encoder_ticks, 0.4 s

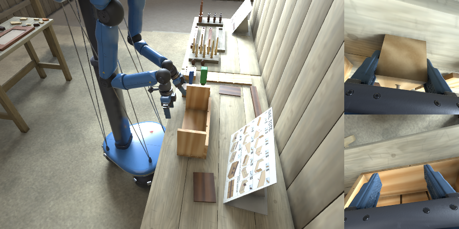R joints 6 -20 130 0 -103 -6, 329 -243 159, 13 -2 -99, 0 100 -2, 80. L joints -32 -23 104 -24 -54 44, 376 113 41, 57 2 -82, -4 100 0, 74. Torso joints 756. Base. Camera 503 -1116 993, -13 71 -69, 98 17 -1
2118,1821,3527,2047,879,1977,80,1678,1788,3228,1779,1437,2549,74,756,0,0,2048

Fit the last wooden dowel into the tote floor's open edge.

2119,1820,3527,2047,880,1976,80,1615,1806,3216,1748,1414,2613,64,757,0,0,2048
